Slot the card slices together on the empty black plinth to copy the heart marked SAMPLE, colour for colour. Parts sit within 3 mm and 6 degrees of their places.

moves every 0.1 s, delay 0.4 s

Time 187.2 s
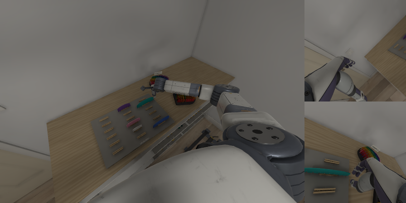C550 R497649385501600498468502595015t515536624i521566626m504566625r490541567l479538563e581586329 L351550241500600500545500411096t515512623i521394624m504394625r487393622l472396602e376558163 E474550

R489500497500493500500
R497500499
hold
hold
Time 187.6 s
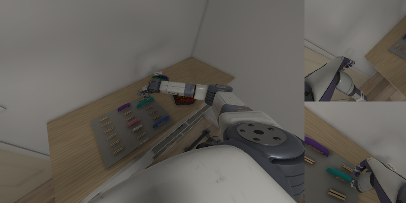C551 R486650382501600500444500583015t515536624i521566626m504566625r490541567l479538563e576587331 L351550241500600500545500411096t515512623i521394624m504394625r487393622l472396602e376558163 E474550

R500506500501499501500
R500511500
R500512500
R500509502
R500505501
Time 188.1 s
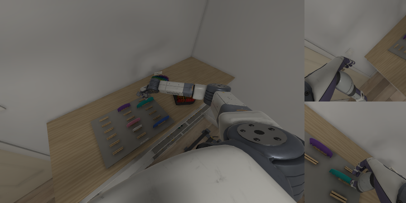C550 R485651382500600500443500582015t515536624i521566626m504566625r490541567l479538563e575588331 L351549241500600500545500411096t515512623i521394624m504394625r487393622l472396602e376558163 E474550

hold
R500500500
hold
Rt501508499i501496500m500496500
